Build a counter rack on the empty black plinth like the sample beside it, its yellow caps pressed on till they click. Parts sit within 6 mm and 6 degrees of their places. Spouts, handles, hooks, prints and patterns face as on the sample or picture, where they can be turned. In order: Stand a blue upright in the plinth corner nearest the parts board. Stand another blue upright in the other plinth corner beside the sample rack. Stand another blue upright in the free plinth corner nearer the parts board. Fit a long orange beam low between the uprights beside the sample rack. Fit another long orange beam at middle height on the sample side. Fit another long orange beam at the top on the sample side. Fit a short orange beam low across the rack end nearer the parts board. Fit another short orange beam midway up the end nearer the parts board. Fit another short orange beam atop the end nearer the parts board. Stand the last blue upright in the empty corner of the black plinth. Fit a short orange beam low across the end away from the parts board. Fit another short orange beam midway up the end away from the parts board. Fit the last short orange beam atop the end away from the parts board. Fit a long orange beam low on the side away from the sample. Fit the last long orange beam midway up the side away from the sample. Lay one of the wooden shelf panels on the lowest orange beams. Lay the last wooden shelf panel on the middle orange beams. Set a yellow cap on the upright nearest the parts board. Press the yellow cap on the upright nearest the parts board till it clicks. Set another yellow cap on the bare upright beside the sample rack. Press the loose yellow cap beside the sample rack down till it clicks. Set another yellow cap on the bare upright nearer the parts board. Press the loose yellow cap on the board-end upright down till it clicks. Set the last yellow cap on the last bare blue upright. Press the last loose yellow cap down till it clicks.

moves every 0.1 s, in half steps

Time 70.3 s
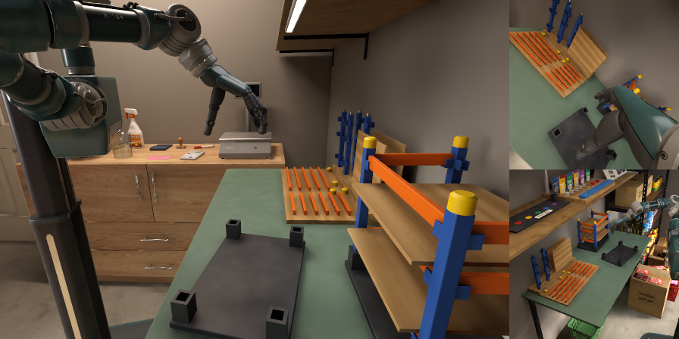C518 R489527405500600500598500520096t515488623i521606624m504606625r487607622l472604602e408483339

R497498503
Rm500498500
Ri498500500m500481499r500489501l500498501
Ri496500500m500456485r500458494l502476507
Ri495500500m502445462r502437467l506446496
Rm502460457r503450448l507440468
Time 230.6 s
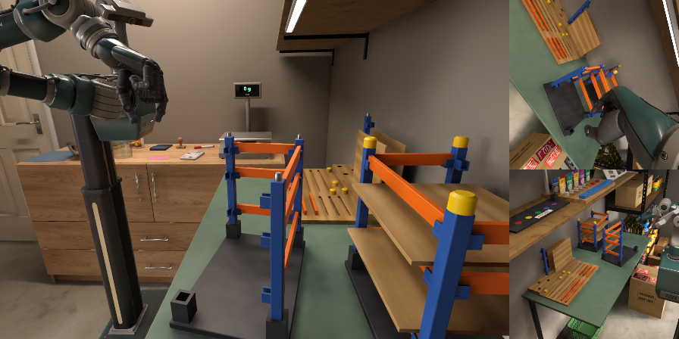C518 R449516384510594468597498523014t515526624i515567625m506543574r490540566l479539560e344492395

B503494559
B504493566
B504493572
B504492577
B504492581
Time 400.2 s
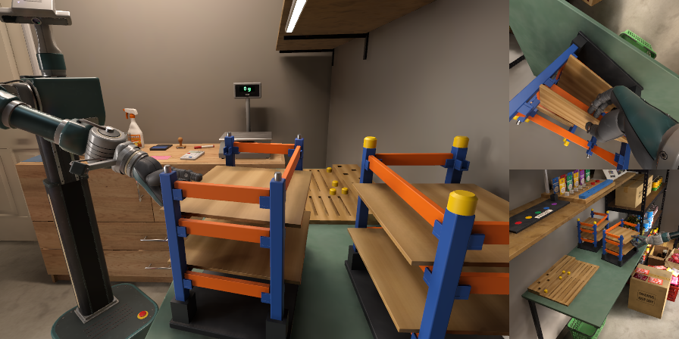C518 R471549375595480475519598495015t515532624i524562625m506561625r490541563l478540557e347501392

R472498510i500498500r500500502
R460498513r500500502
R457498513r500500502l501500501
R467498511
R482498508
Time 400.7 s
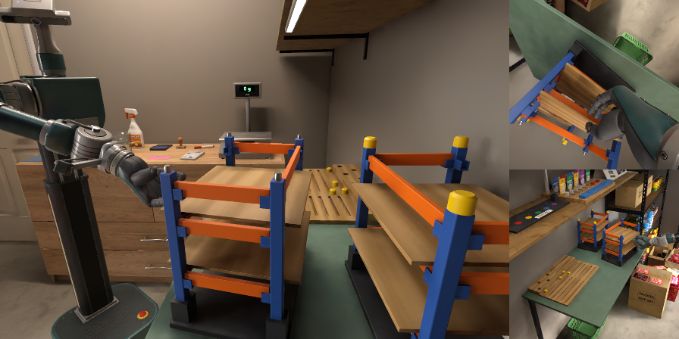C518 R463550377595480475519598495013t515532624i524560625m506561625r490540565l479539559e339502388

hold
hold
hold
hold
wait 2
R497500503
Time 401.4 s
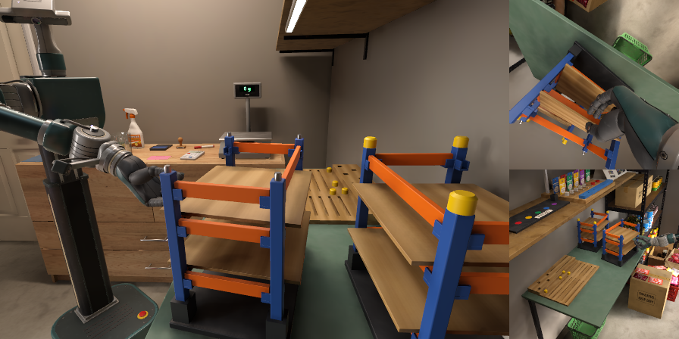C518 R462550377595480475519598495013t515532624i524560625m506561625r490541566l479539559e338502388

hold
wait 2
Ri500501500
Rt500496501i500507502m500497498
Rt499482503i498522503m499486486
Rt500467501i497534501m499483468
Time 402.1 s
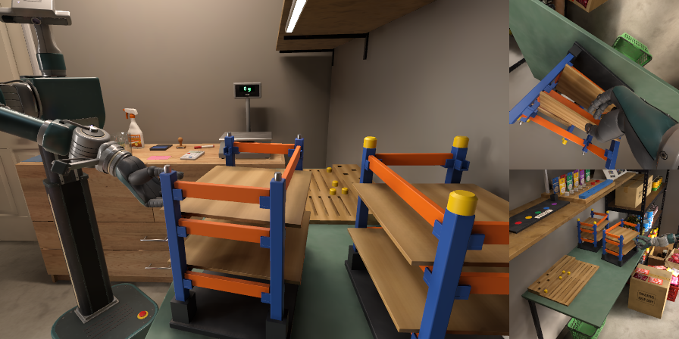C518 R461550377595480475519598495021t515526626i523570627m506555620r490541566l479539559e338502388

Rt500463498i493535497m500489459
Rt501473496i494523495m501498468
Ri495510497m501501483
hold
Ri499503499
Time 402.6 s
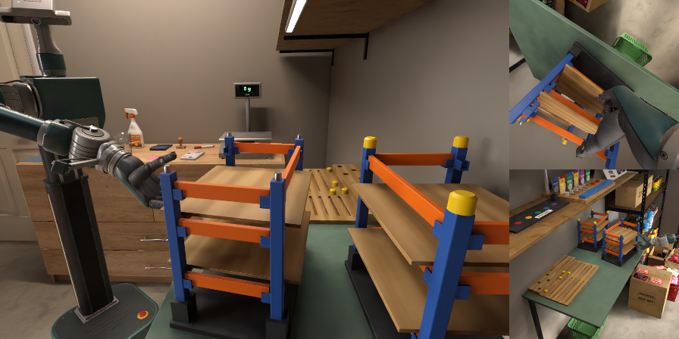C518 R461550377595480475519598495071t515488623i516604624m506544575r490541566l479539559e338502388

Rm500499499
hold
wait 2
R499502510500502503500t500508502i500498501
R501506520503506505500t500513502i500493502
R503510537506510508500t500516501i500489501
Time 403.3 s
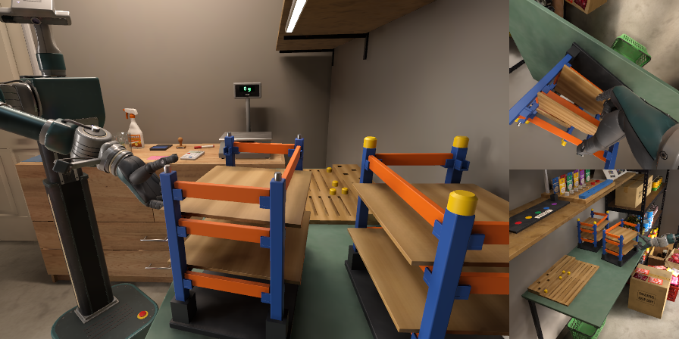C518 R461550378595482473517598496063t515495624i515603625m506543574r490541566l479539559e339501389

R504516551509516514500t500512500i500488501e534484519
R503522564512520516500t500510500i500489500e546480527
R504524572515522519500t500511500i500489500e553478533
R503526576517524520500t500514500i500489500
R503526576518524519500t500512500i500489500
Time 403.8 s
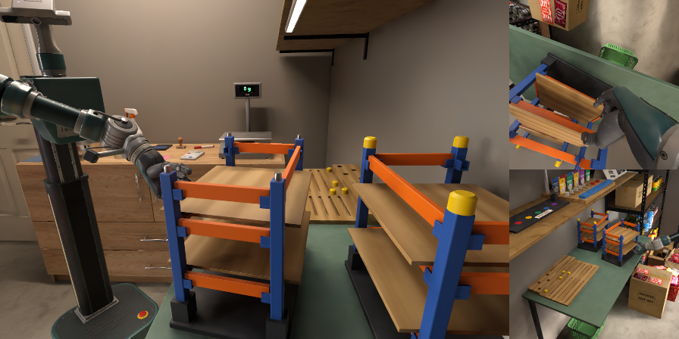C518 R462557393590500456503600506033t515515625i515583626m506543574r490541566l479539559e351496396

R504524575518522516500t500509500i500488500
R503524569519522514500t500507500i500488500
R503522561518520513500t500505499i500493499
R504518551515516510500t502524493i503476493m500500497r500500498l500500498e531518522
R501512535510510506500t500501500i500498500m500501500r500499500l500499500e521526510
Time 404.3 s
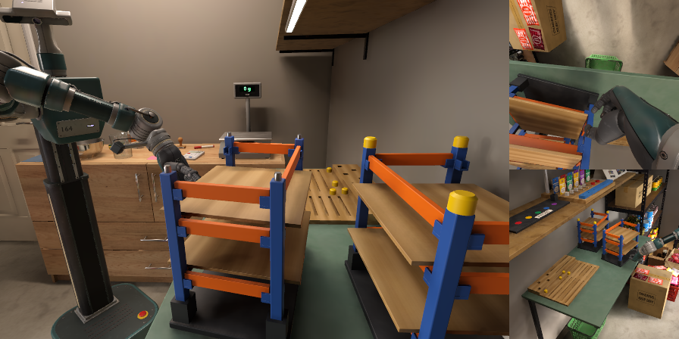C518 R463563409579518442494597522008t516531623i516564624m506543573r490541565l479539559e362496404

R500506521506506502500t501516495i502483495m500500499r500500499l500500499e507522501
R499500510t499489503i498510503m500500502r500500501l500500501e503512500
Rm500500501e504510501
hold
hold
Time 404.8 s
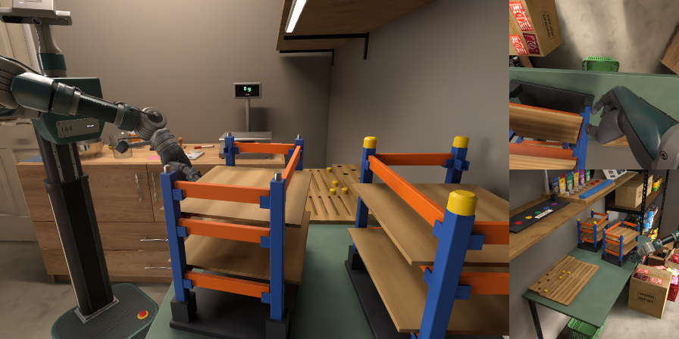C518 R463565412578521440494597525012t515527624i515566625m506544574r490540566l478539559e363499404

B501500501
B504504507
R500500503 B511510519
B519519533
B527527547
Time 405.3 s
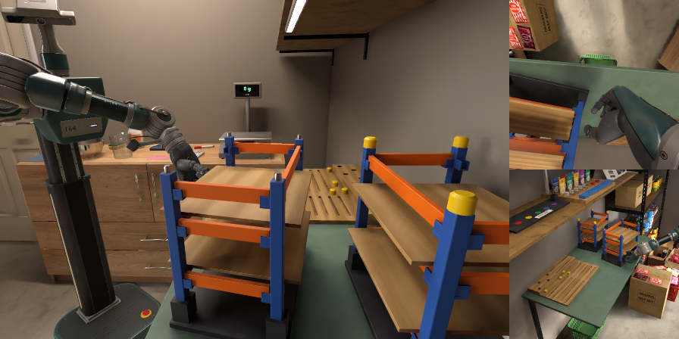C518 R472564419581520444493597525014t515526625i515567626m506544574r490540566l478539559e373499407

B534534558
B539540567
B542544573
B543546577
B544547579
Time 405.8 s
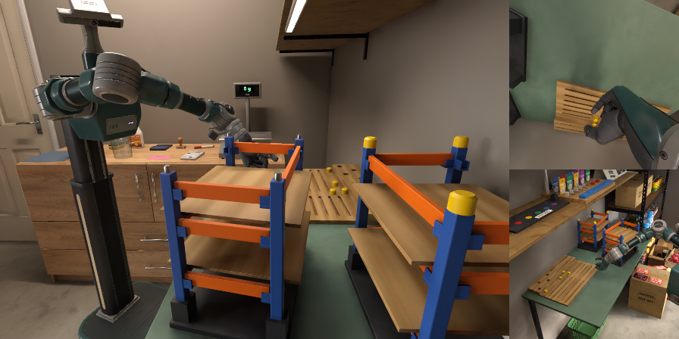C518 R518565463591521465487597522014t515526625i515567626m506544574r490540566l478539559e424499428

B543546578
B541544574
B538540568
R494496500500500500500 B534535560
B528529549
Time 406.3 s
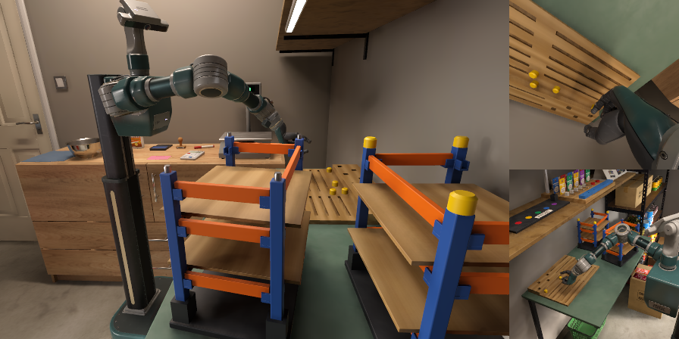C518 R552565521597521490481597518014t515526625i515567626m506544574r490540566l478539559e470499462

B521521537
B513513523
B505505510
hold
hold
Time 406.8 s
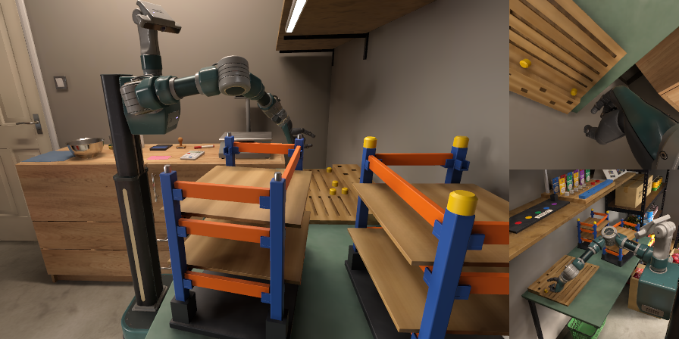C518 R559564540598521497480597516014t515526625i515567626m506544574r490540566l478539559e482499475

hold
hold
hold
R499500504
hold
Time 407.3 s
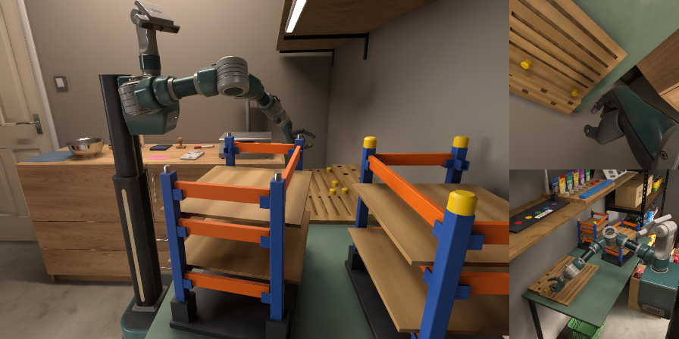C518 R559565540598521497480597517014t515526625i515567626m506544574r490540566l478539559e482499475

hold
R502500491500504503500
R506500484502508504500
R509502487505512510500
R508504497508516515500
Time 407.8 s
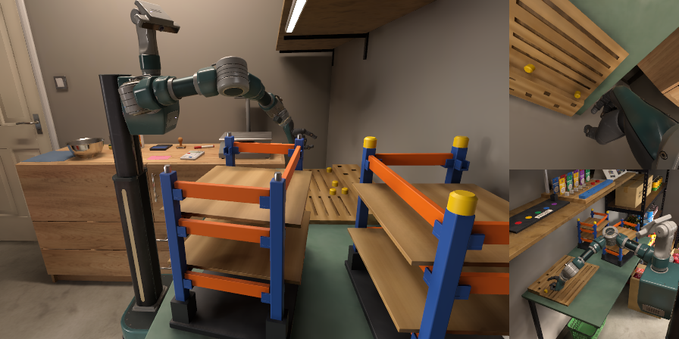C518 R560565537597524493477595519014t515526625i515567626m506544574r490540566l478539559e482500474

R509504502511518518500
R509506505513520519500
R510506501515522519500
R513506501515524519500
R511506499517524517500
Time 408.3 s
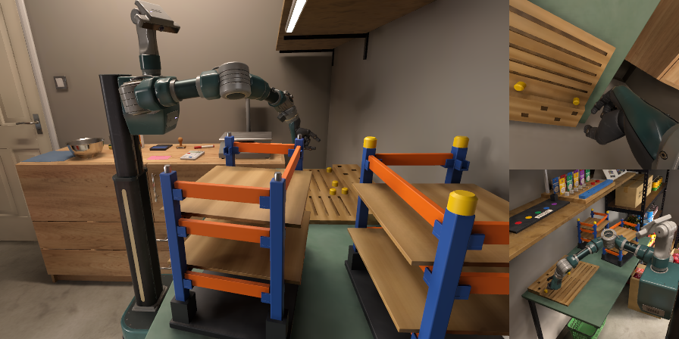C518 R563568536589542480467587536014t515526625i515567626m506544574r490540566l478539559e483503478

R511506499518522516500
R511506499521522516500
R511506499521522516500
R513506501519522514500
R513506501521522513500
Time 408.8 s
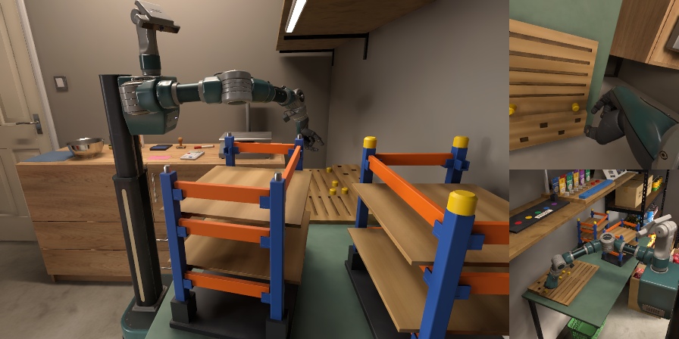C518 R566570535576558472465574558014t515526625i515567626m506544574r490540566l478539559e484508481

R511508499522524511500
R511506496523524510500
R511508496522522508500
R513506498523522507500
R511508499524522505500
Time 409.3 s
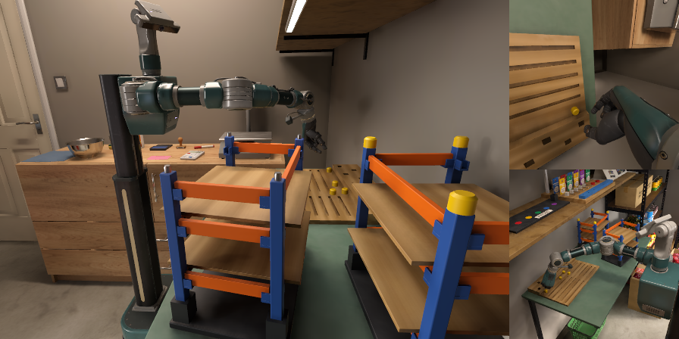C518 R569573534565570471473557578014t515526625i515567626m506544574r490540566l478539559e485513481

R511508496524522505500e501512496
R511508496526522504500e500514494
R511506496524522503500
R510508498524522500500
R510508498524522500500
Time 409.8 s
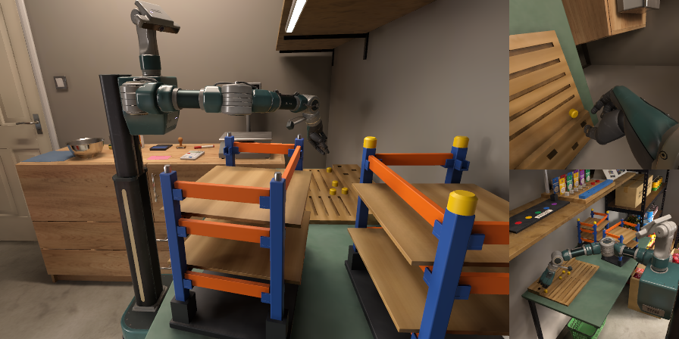C518 R573576533557578475489537592014t515526625i515567626m506544574r490540566l478539559e484517478

R508508497525524498500
R508510497527524497500
R508508497525522495500
R510510498524522494500
R508512499522522493500
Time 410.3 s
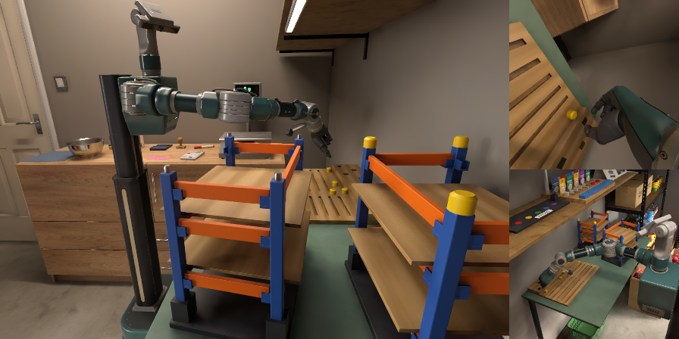C518 R576578532555582482510516598014t515526625i515567626m506544574r490540566l478539559e483522472

R507520498521520491500
R504530498517516493500
R504536498512512495500e496524499
R502534501508508497500e497518503
R499524502
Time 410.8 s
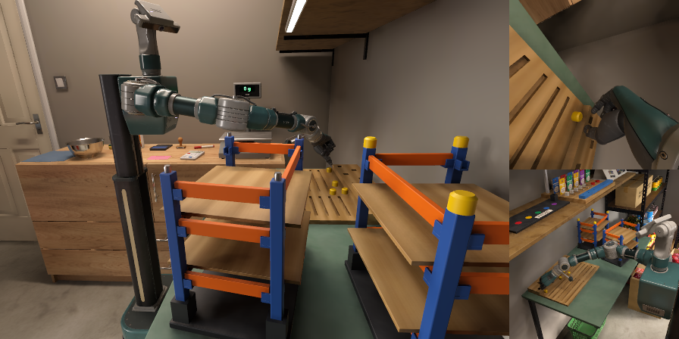C518 R578586531556581485524501597014t515526625i515567626m506544574r490540566l478539559e481527469

R496512502
R496502502
hold
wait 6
R495498503
hold
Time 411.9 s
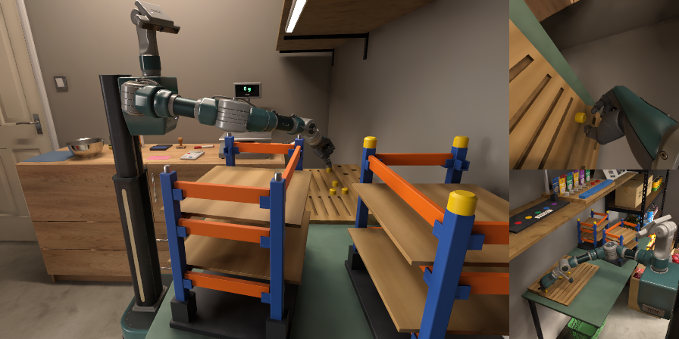C518 R578588531557581485524501597014t515526625i515567626m506544574r490540566l478539559e481528469

hold
hold
R497504503
R497512503
R497522503498500499500
R497526503
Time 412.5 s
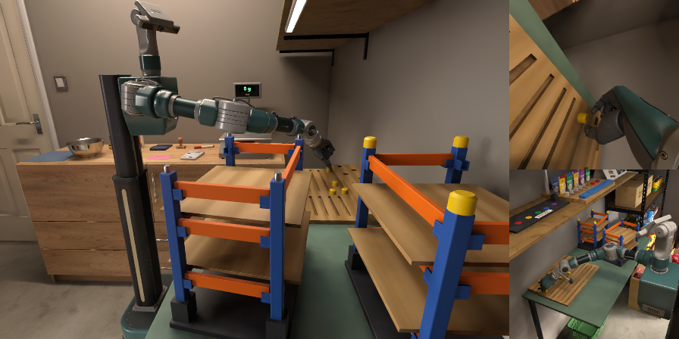C518 R578590531557581485524501597014t515526625i515567626m506544574r490540566l478539559e481529470

R497522503
R497514503
hold
hold
hold
Rt500506500i500495500
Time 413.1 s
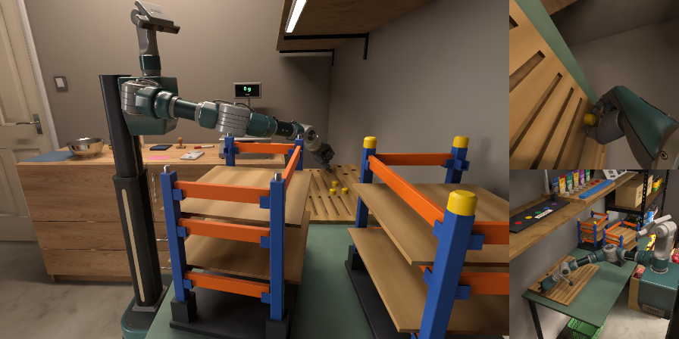C518 R578594531557581485524502597014t515526625i515567626m506544574r490540566l478539559e481531471

hold
Rt500506500i500494500
Rt500502499i500498499
Rt500505498i500495498m500500498r500500499l501500499
Ri501495498m500500497r500500497l501500498
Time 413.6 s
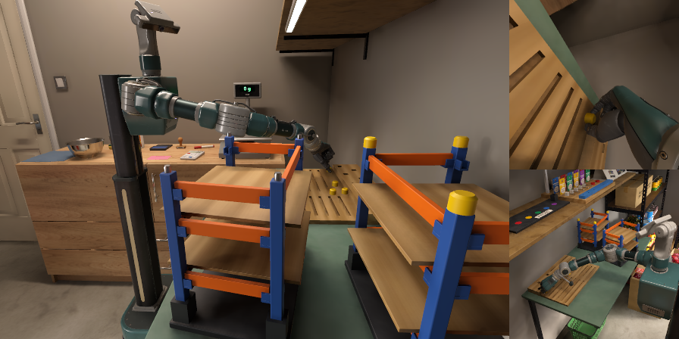C518 R578594531557581485524502597008t515530624i515563625m506544574r490540565l479539559e481531471

Rt500506499i501495499m500500497l501500497
Rt500505499m500500497r500500497
hold
Rm500500498r500501498l500501499
hold
R496492502
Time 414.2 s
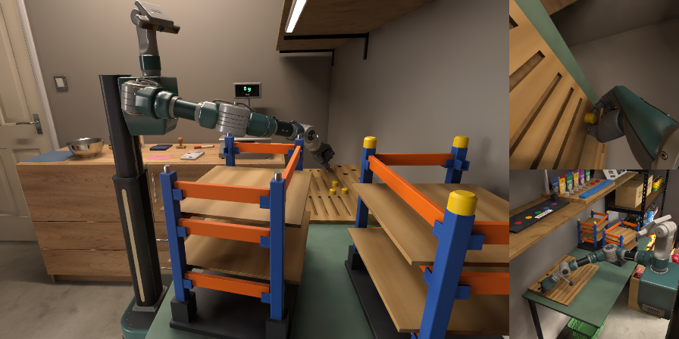C518 R578594531557581485524502597008t515530624i516563625m506544569r490541561l479540555e481531471

R496482502
R492468493
R487460478
R480454459500498500500
R473452442e480472435
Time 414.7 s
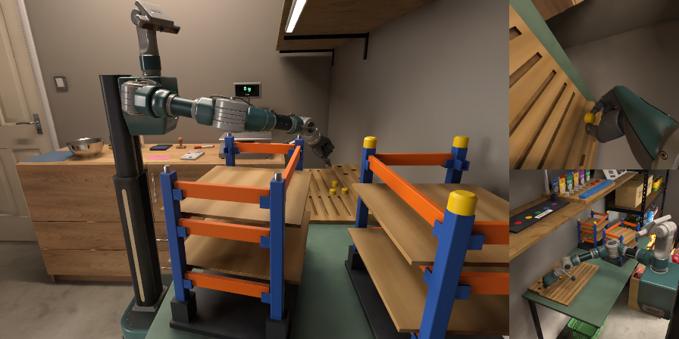C518 R575585525557581485523501597008t515530624i516563625m506544569r490541561l479540555e480527464

R468450427500498500500e472470425
R465450422500498500500e466474423
R463452418500498500500e456482422
R461454416500498500500e454486425
R463450412500496500500e453482430
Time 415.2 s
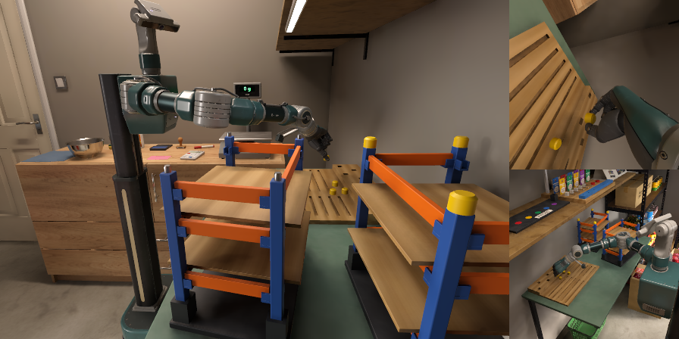C518 R566573504558580487521501598008t515530624i516563625m506544569r490541561l479540555e470520444

R460454409t501505499m500500499l500500499
R461448408
R459450406500498500500
R459452406
R459452406499496502500e443492453
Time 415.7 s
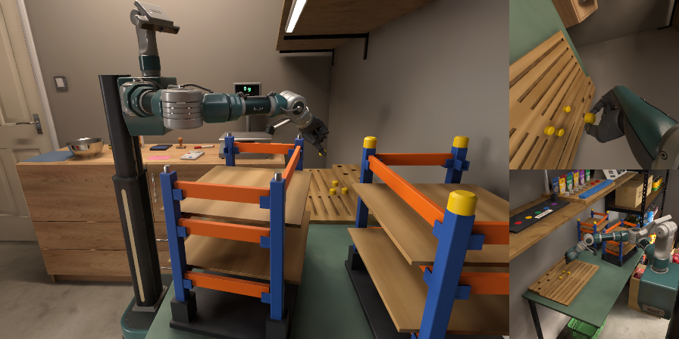C518 R557561482558580488519500598008t515530624i516563625m506544568r490541561l478540555e454517427

R461452411e446486458
R463456415e448488465
R468462427500498500500e458492472
R475468444e469494481
R480474453
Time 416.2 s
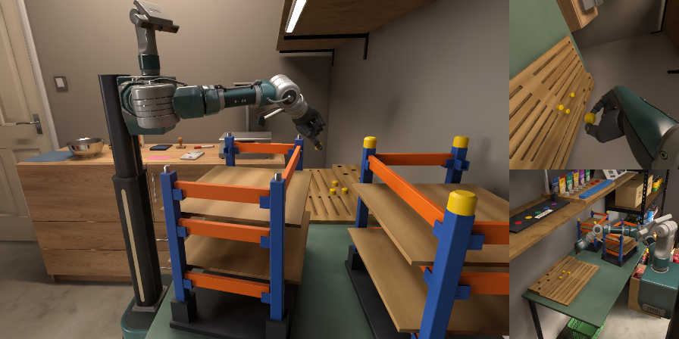C518 R548551460558580490517500599008t515530624i516563625m506544568r490541561l478540555e442514418

R481474455499498502500
R475468444
R468460427500498500500
R463452412500498500500
R461448408500496500500
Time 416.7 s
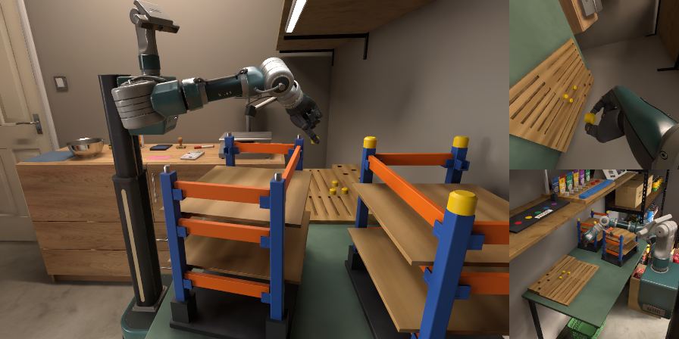C518 R541541441559581491514500599008t515530624i516563625m506544568r490541561l478540555e433513414

R461450408
R461450408499496502500e480486493
R459450406499496502500e481482494
R459452406500496500500
R459456404500496500500
